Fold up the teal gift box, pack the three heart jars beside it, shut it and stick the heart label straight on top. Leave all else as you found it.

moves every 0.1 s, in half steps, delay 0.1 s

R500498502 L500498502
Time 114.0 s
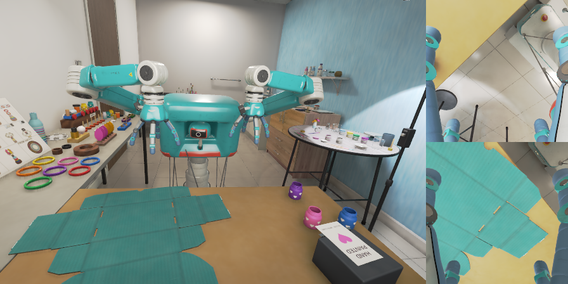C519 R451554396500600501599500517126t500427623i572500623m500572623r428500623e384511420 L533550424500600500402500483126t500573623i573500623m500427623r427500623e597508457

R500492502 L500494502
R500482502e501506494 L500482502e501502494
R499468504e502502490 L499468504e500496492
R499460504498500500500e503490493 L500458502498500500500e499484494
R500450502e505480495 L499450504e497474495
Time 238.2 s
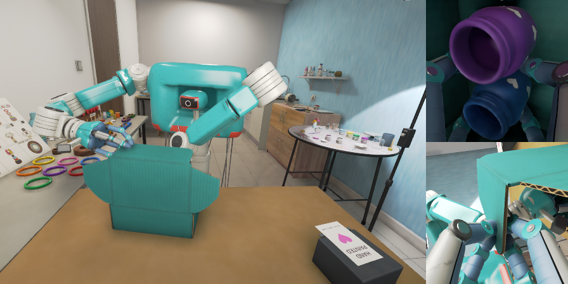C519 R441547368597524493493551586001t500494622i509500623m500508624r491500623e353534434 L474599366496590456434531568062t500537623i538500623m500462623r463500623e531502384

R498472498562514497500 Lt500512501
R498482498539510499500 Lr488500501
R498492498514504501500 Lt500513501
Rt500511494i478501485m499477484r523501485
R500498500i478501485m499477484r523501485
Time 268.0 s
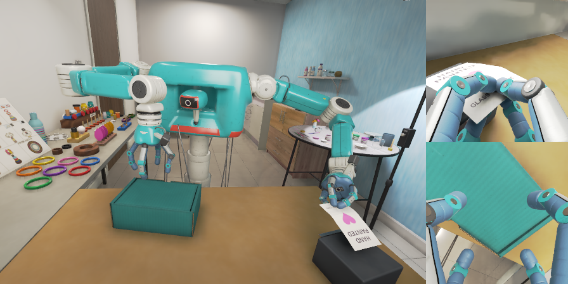C519 R455563370499600497400499507079t500454623i546500623m500546623r454500623e391508402 L577571351445513418446419524000t500506622i509500621m500494623r493500623e626526453

R499496475t500512500i488500500m500488500r512500500 L411494520502508500500
R499496471t500512500i488500500m500488500r512500500 L394492525504510501500
R499496471t500512500i488500500m500488500r512500500 L391490526504510501500
R499496471t500512500i488500500m500488500r512500500 L393490529504510501500
R499498471t500504498i494500498m500494498r506500498 L393492529504510501500i497501499r512501493
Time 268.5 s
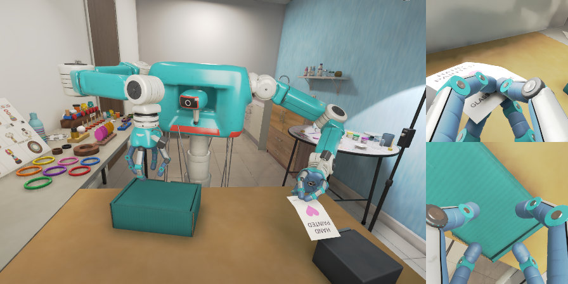C519 R455563363499600498400499507043t500472623i529500623m500529623r471500623e394507401 L553570356439515422449418525000t500506622i509500621m500494623r493500623e621540456

R499498471t500513495i481500492m500482493r519500492 L391492528504510501500i497501499r512501493
R499498473t500503499i496500499m500497499r504500499 L391492528504510501500i497501499r512501493e442584503
R499496486498500502500t500509497i488500496m500488496r512500496 L392492531504510501500t499493496i497502498r512501492e440576497
Rt500496503i505500504m500505504r494500504 L392494531504510501500t499493496i497502498r512501492e434572494
R500498502t500502500i496500499m500496499r504500499 L392494531504510501500t499493496i498502499r513501492e427570490
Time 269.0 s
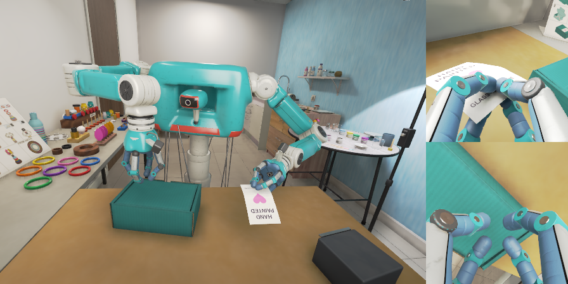C519 R454563357499600497400499507018t500484620i515500620m500515619r485500620e397507401 L524568364432517429452417526000t500506622i509500621m500494623r493500623e605562457

Rt500495502i507500503m500507503r493500503 L392494531504510501500t499493496i498502499r513501492e416568494
Rt500496501m500505502 L392494531504510501500t499492496i497502499r511500494e407566497
L392494531504510501500t499492496i497502499e403556496
L392494531504510501500t499493496i498502499r512500493e394550500
L393496529504512501500t499493496i498502499e394540500
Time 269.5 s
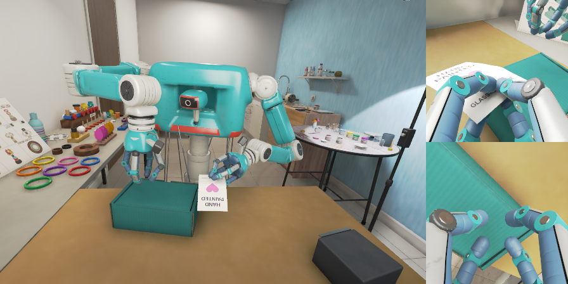C519 R454563356499600497400499507030t500478623i521500623m500521623r479500623e397507401 L494567372426519436455415528000t500506622i509500621m500494623r493500623e579579456

L393498529506512499500t499493496i498502499e403528494
R500500502 L393498529504510499500t499493496i498502499e398522501
R501516506 L391498526504510501500t499493496i498502499r513500492e395516509
R500530510 L399502526504508501500t499493496i498502499e409508505
R500534510 L432512518502506500500t499493496i498502499e446502504
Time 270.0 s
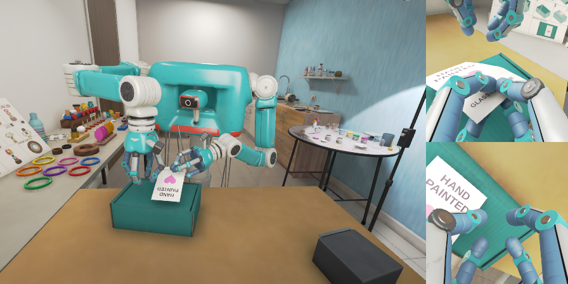C519 R454565357499600497400499507030t500478623i522500623m500522623r478500623e397508401 L468567379420521444457414528000t500506622i509500621m500494623r493500623e557584457

R502534511 L468522508502504500500t499493496i498502500e471502513
R502534513 L491526504t499493496i499502500e486502520
R500532512 L498526502t499493496i498502500
R501518506 L500514500t499493496i498502499
L502504500t499493496i498502499
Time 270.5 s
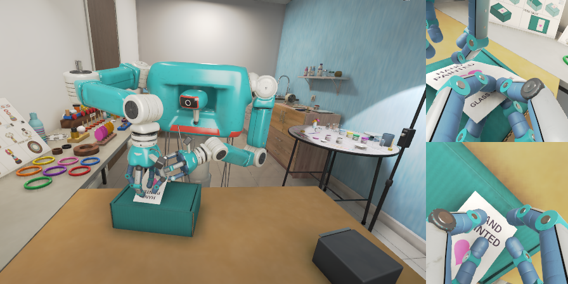C519 R454575360499600497400499507030t500478623i522500623m500522623r478500623e396514402 L458574381419522446458414528000t500506622i509500622m500494623r493500623e549585460

L502498502t499493496i498502499
Lt499493496i498502499r514500491
Lt499493496i498502499
Lt499493496i498502499
Lt499493496i498502499
R500496500 Lt499493496i498502499r514501491
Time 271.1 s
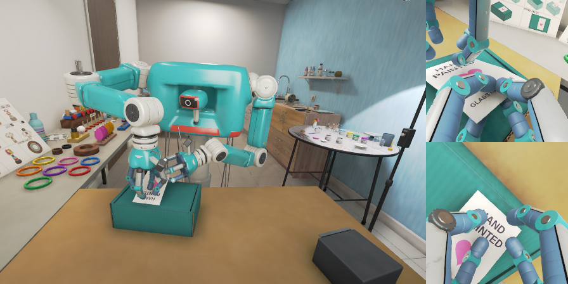C519 R455575360499600497400499507030t500478623i522500623m500522623r478500623e396514402 L458574382418522446458414528000t500506622i509500622m500494623r493500623e549585460

Lt499493496i498502499r514501491
Lt499493496i498502499r514501491
Lt499493496i498502499
Lt499493496i498502499
R500502502 Lt499493496i498502499r515501490
R500510502 L500496502t499493496i498502499r515501490
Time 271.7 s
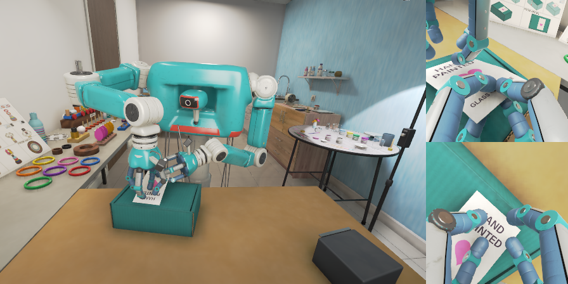C519 R455576360499600497400499507030t500478623i522500623m500522623r478500623e396514402 L458574382418522446458414528000t500506622i509500622m500494623r493500622e549585460

R500514502500500498500 L498494502t499493496i498502499r514501490
R500516502 Lt499493496i498502499r514501491
R500518502 L498496502t499493496i498502499r514501491
R500520500 Lt499494496i498502499r514501491
R500520500 Lt499494496i498502499r514501491
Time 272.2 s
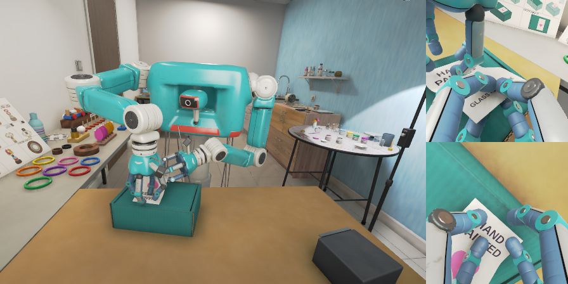C519 R454581360499600497400500507030t500478623i522500623m500522623r478500623e396517402 L457573382418522446458414528000t500506622i509500621m500494623r493500622e548585460

R500520502 Lt499493496i499502499r514501491
R500518502 Lt499494497i492500496m501512493r511500494
R500518502i499500500m500499500 Lt499493496i491500494m501514491r513500492
Rt500504499i494500498m500494498r505500498 Lt498492496i490500494m501516490r514500492
Rt500507497i489500495m500489496r510500496 Lt498491495i490500494m501517489r515500491
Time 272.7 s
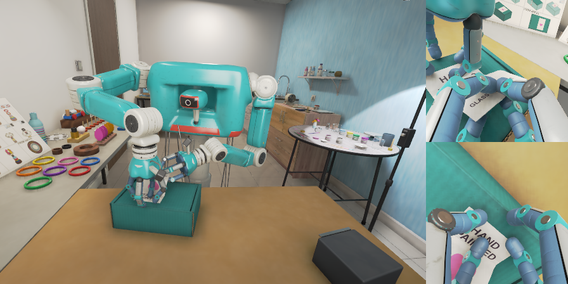C519 R455582360500600497400500507029t500478622i520500622m500521622r479500622e397517402 L457574382419522446458414528000t500506622i508500620m500494623r493500622e548585460

Rt500508497i488500495m500488495r512500496 Lt499494496i494500496m500512492r511500493
Rt500504499i495500498m500493498r505500499 Lt500504500i503500500m500501500r500500499
Rm500495499r501500500 Lm500501500r500500499
Rt500499501i502500501m500496500r498500501 Lt500505500i503500500r501500500
Rt500497502i504500502m500499501r496500502 Lt500505500i503500500m500501500
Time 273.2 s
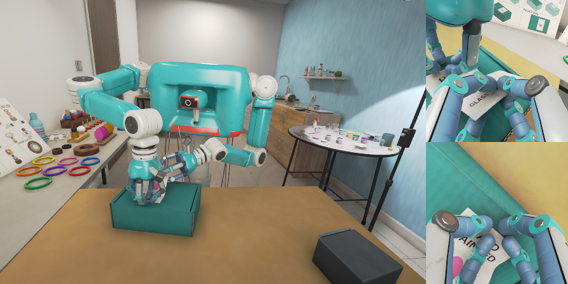C519 R454583360499600497400500507018t500485619i512500619m500516620r488500619e397518402 L457573382418522446458414528004t500511622i510500620m500493624r492500623e548585460

Rt500496502i505500502m500501501r495500502 Lt500505500i503500500
Rt500495503i505500502m500502502r494500502 Lt500505500i503500500r502500499
Rt500494503i505500502m500503502r493500503 Lt500505500i503500500
R502512502i505500502r493500503 Lt500506500i503500500m500501500
Ri505500502m500504503 Lt500505500i503500499
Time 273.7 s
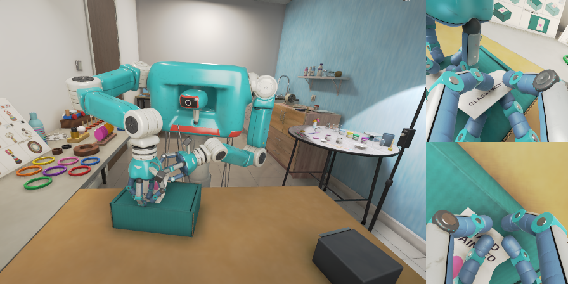C519 R454583360499600497400500507018t500485619i515500620m500516620r486500620e397518402 L457573382418522446458414528013t500519622i514500620m500493624r492500623e548585460

Lt500504501i504500501
Li506500502
Li506500502
Rm500503502 Lt500501500i505500502
L500498500
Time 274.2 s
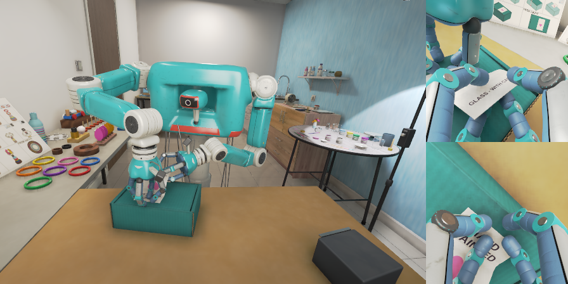C519 R454582360499600497400500507019t500484620i516500621m500516620r485500620e397518402 L457573382418522446458414528017t500523623i521500622m500493624r492500623e548585460

Ri503500501r495500502 L500498502
L501498504i501500501
L501498506
Rt500495502i502500501r496500502 Lm500501499
Rt500496502i501500501m500502501 L499498504m500501499
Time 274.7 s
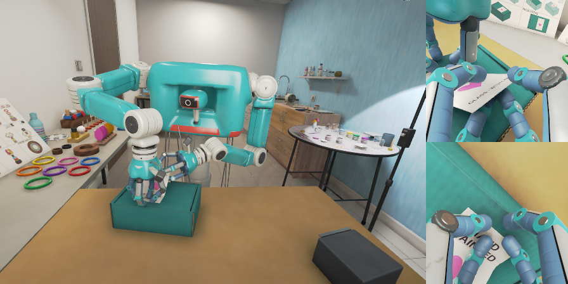C519 R454582360499600497400500507019t500484620i517500621m500516620r485500620e397518402 L458573383418522446458414528018t500523623i523500623m500492625r492500623e548585461

Rr497500502 L499498504
Rm500501501 L501498506m500501499
L500498508
L502498513m500502499e492500521
L501496514m500502499e489500528
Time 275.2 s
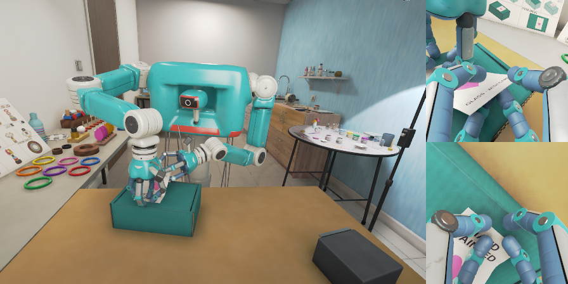C519 R454582360499600497400500507019t500484620i517500621m500516620r485500620e397518402 L458574385419522446458414528021t500523623i523500623m500489625r493500622e548585464

L501496516e489500528
L501494516e493500525
L501498514
L500500510
L501500504
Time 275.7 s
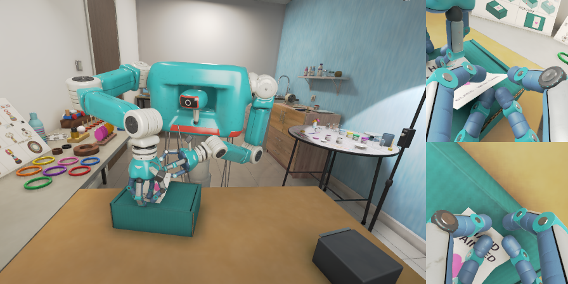C519 R454582360500600496400500507019t500484620i517500621m500516620r485500620e397518402 L458573389419522446458414528020t500523623i523500623m500490625r493500622e546585469

hold
hold
hold
Rm500502501
hold
R502514502 L500498502
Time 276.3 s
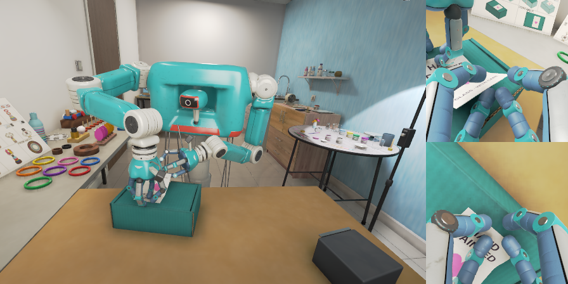C519 R454582360500600496400500507019t500484620i517500621m500516620r485500620e397518402 L458573389419522446458414528020t500523623i523500623m500490625r493500622e546585469

R502518502 L499498504e489498514
L501498504e484498519
R502520502 L501500504e489498516
L501500504e494498511
L499500504
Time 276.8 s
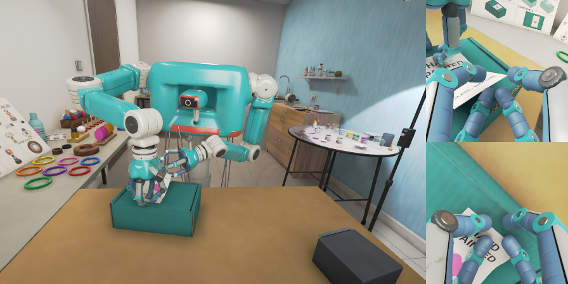C519 R454582360500600496400500507019t500484620i516500620m500516620r485500620e397518402 L458573390419522446458414528020t500523623i523500623m500490625r493500622e544584473

Rm500501501 L499500504
L501500504
Rt500497502i501500501 L501500504
L501500504
L501500504
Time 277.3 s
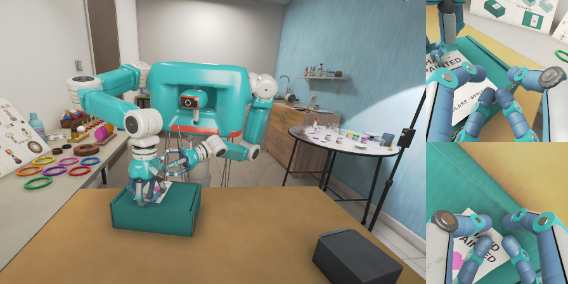C519 R454583360500600496400500507019t500484620i516500620m500516620r485500620e397518402 L458574392419522446458414528020t500523623i523500623m500490625r493500622e544584475

L503500505
L507500507
L509498508
hold
hold
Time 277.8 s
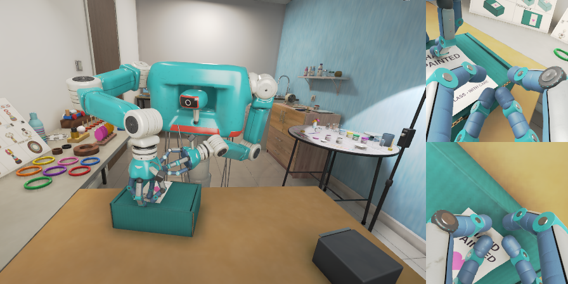C519 R454583360500600496400500507019t500484620i516500620m500516620r485500620e397518402 L459574394419522446458414529020t500523623i523500623m500490625r493500622e545584476

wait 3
L501500496
hold
hold
R500518502 L502498498t500498500i497500500m500499500r498500500
R500506502 L519488495500502500500t500504500i504500500m500483498r479500501
R501492504 L540476491t500513500i513500500m500475498r471500501
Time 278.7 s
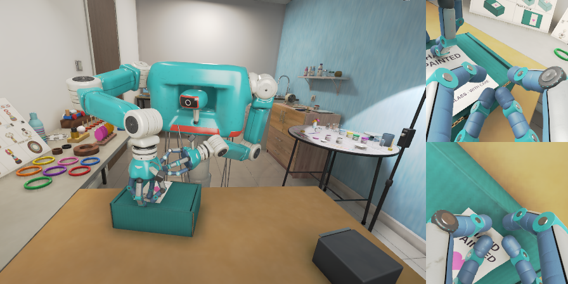C519 R454582360500600496400500507019t500484620i516500620m500516620r485500620e397518402 L460574393418522446458414528020t500523623i522500623m500489625r492500622e547584476

R501484516m500502501 L557470488504504501500t500513500i514500500m500477499
R502478531t500497502i502500501 L570470487508504501500r485500500
R503482549t500496502i505500502m500506502r494500502 L584472485514504501500
R503492558r493500503 L591474483520504500500
R502500541t500498501m500506502 L559482489514502501500
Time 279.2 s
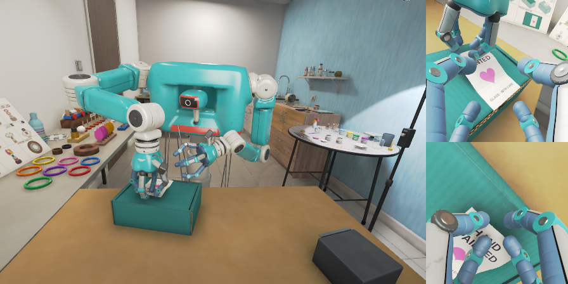C519 R455579367499600497400500507027t500479623i520500622m500520622r481500622e392516403 L478567389417526451460411523058t500536623i536500623m500465623r464500623e562584468

Rr497500501
Rr499500500 L502498500
hold
Rm500499500r501500500
hold
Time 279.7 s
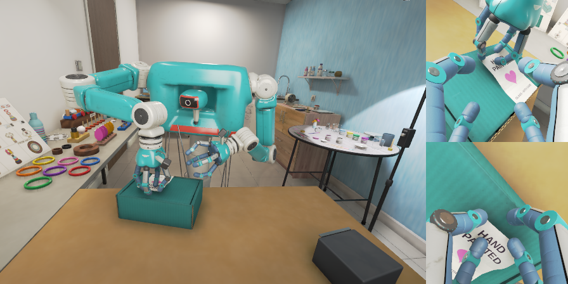C519 R455579370499600497400500507033t500478623i522500623m500525624r477500623e392516403 L484566388416527453460410519059t500536623i537500623m500464623r464500623e564584467

Rm500498499r501500500
Rm500497499
R500500502 L513494498502500500500
R499508504m500496499 L548484493512502500500
R501516506 L582476487518504499500
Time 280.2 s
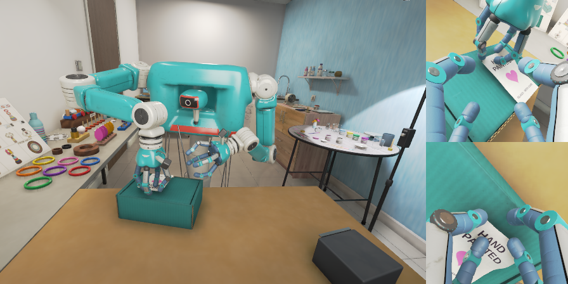C519 R455580370499600497400500507033t500478623i522500623m500524624r479500623e391517403 L486565388416528453460410517059t500536623i537500623m500464623r464500623e567583466

R502518509m500496498r499500500 L597474482522504500500
R500516508m500496498 L587476484520502500500
R500520508500500500500 L548484493
R500522508
Rm500494498r498500501 L500498500
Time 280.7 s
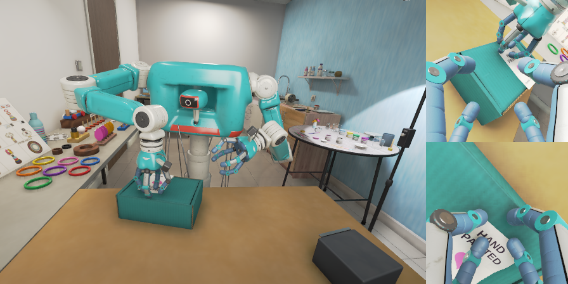C519 R455582371499600496400499507032t500478623i522500623m500524623r479500622e392518404 L505560384415535460460408505059t500536623i537500623m500464623r464500623e580579460

R500518508
R500506508
R501494514m500493499
R501486529r498500502
R501482539m500493498
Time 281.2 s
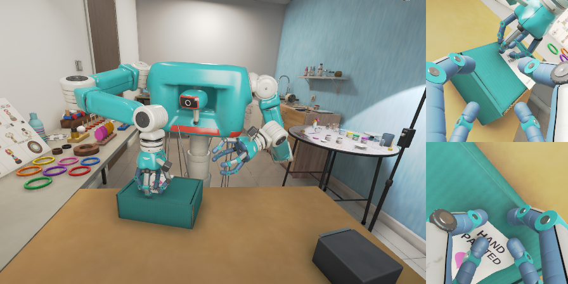C519 R455581372499600497400500507031t500478623i522500623m500523624r478500623e391517404 L504561384415535460460408504059t500536623i537500623m500464623r464500623e580579460

R504488545m500494498r501500500
R502498541r501500499
R501510525
R500516508m500496498
R502520502
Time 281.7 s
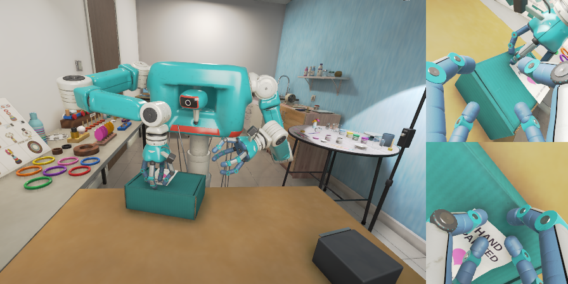C519 R456581381499600496400500507028t500478623i522500623m500520624r478500623e388518404 L504560384415535460460408505059t500536623i537500623m500464623r464500623e580579460

R502522502m500497498
R499524504
Rr499500501
Rt500499501
Rm500497499r499500502
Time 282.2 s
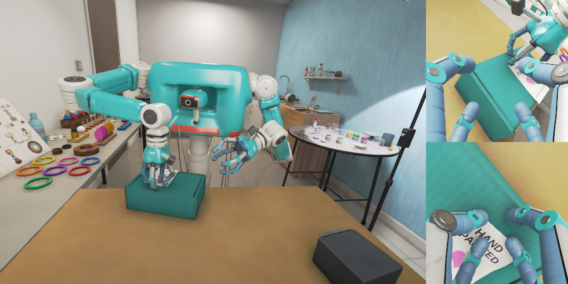C519 R456582381500600496400500507029t500479623i522500623m500521623r479500622e389518405 L504560384415535460460408505059t500536623i537500623m500464623r464500623e580579460

R499520504 L494502499497506495500
R499516504t500498501r498500502 L475512503488524479500
R499510504 L456522508478542463500
R499502504 L449526509475550461500e509478408
R499498504r498500502 L449526511475554463500e499476408
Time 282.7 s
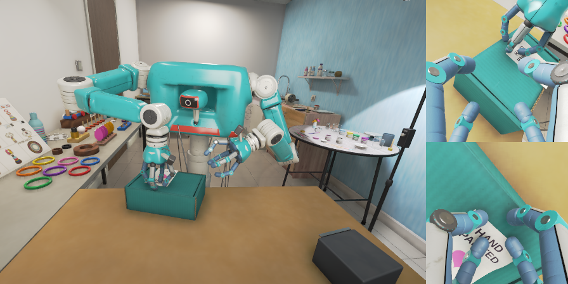C519 R456582381500600497400500507029t500479623i522500623m500521623r479500622e388518404 L497565386416549476446421529059t500536623i537500623m500464623r464500623e583576446

R499498504 L449524513476556467500e491472409
Rt500498501r497500502 L449526513475558469500e483468409
Rm500498499 L449526513479562474500e472468413
Rt500497502 L453524511482556478500
L468522508488538488500
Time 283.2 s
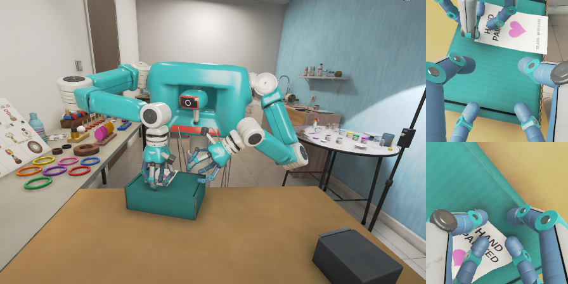C519 R456581381500600497400500507029t500479623i522500623m500521623r479500623e388518405 L483574390427568506456446571059t500536623i537500623m500464623r464500623e577568423

Rr496500502 L484522507493520495500
Rt500497501 L495522503
L500518502500502500500
Rm500499499
L499510504m500497501
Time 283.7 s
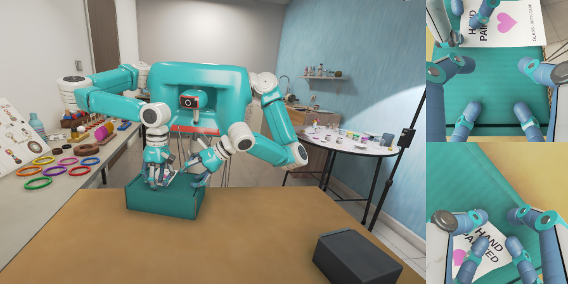C519 R456581381500600496400500507029t500479623i522500623m500521623r479500623e388518405 L481578390430570510462450577056t500536623i537500623m500467622r465500623e575567421

Rr495500502 Lm500496501
Rt500496501 Lm500495502r498500501
R500500502r495500501 Lm500494502
R500498500 Lm500493502r497500501
R500498498m500500498r494500501 Lm500492502
R501498496500500502500
R501496492 Lm500491502r496500501
R500496490 Lm500490502
R500496490500502502500m500499499r497500502
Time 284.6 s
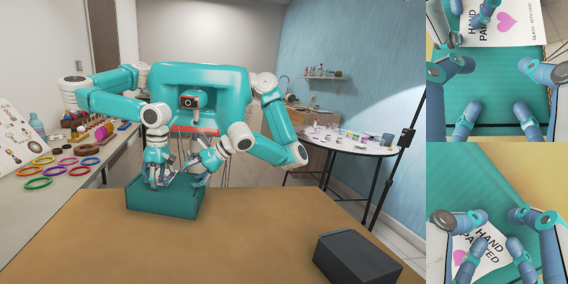C519 R456581381500600497400500507030t500478623i522500623m500522623r477500623e389518404 L481578390430570510461450578056t500536623i537500623m500467622r465500623e575567421

R502496490 Lm500489502r495500501
R502496488
R500496488r498500501 Lm500488502
R500496488498502502500m500497498r499500501 Lr495500501
R501498492t500499500 Lm500488502
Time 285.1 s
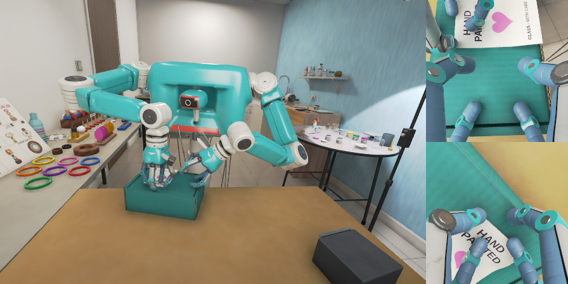C519 R456581378499600497400499508034t500476624i522500623m500524623r477500624e390518404 L481578390430570510462450578057t500536623i537500623m500466623r465500623e575567421

R501498494500502500500t500502500m500496498 Lm500487502r494500501
R501498492t500502499 Lm500487502
R502498490t500502499m500495498r500500501 Lm500487502
R502498490498502500500 Lm500486502r494500500
R502498490m500494498r501500500
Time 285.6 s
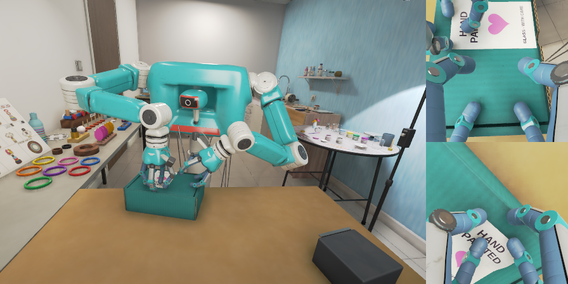C519 R457581377499600497400499509033t500478623i522500623m500524624r477500624e391518404 L481578390429570510462450578058t500536623i537500623m500465623r464500623e575567421

Lm500486502
Lm500486502
Rm500493497 Lm500486502
Lm500485502
hold
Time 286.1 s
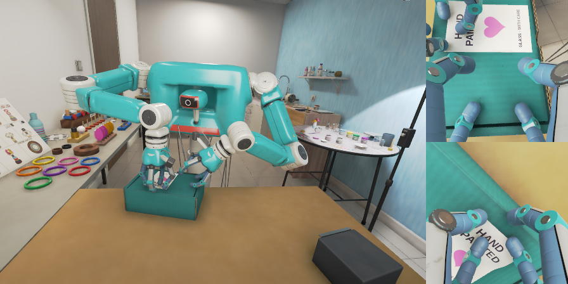C519 R457581376499600497400499510030t500478623i522500623m500522623r478500623e391518404 L481577390429570510462450578058t500536623i537500623m500465623r463500623e575567421

Rm500495498r499500500 Lr496500501
hold
Lm500484502
Rm500496498
R500496498t500500501m500496498
